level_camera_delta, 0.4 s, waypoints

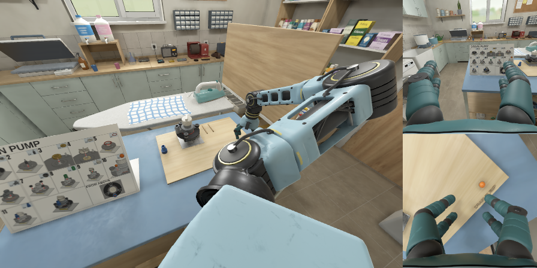R 228 485 510, 0 100 0, 87 0 -50, 50, tips 19 -33 131, 19 33 131, -19 33 131, -19 -33 131. L -440 222 -281, -44 7 89, 90 6 44, 112, tips 19 66 131, 19 -66 131, -19 -66 131, -19 66 131. Base. Head -65 42. Camera 1424, 0 67 74, 100 0 0

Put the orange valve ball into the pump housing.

R532529491500492500499i500500500m500500500r500500500 L500500500500500500500 B500500500
